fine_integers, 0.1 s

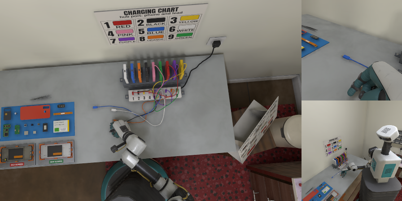R 390 -260 862, 27 43 -86, 90 -43 7, 7, tips 15 31 124, 16 62 125, 6 43 74, -10 40 66, -21 39 59. Base. Camera 206 -383 2091, 13 -11 -99, -69 -72 -1
38967,-25990,86204,-23785,-15345,-6987,669,1529,3092,12358,1560,6190,12483,642,4332,7403,-984,4032,6591,-2134,3899,5940,0,0,0

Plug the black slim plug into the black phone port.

38964,-25991,86207,-23785,-15345,-6987,1014,1478,2843,12407,1514,6448,12534,638,4331,7449,-984,4042,6653,-2104,3906,5995,1,9,0
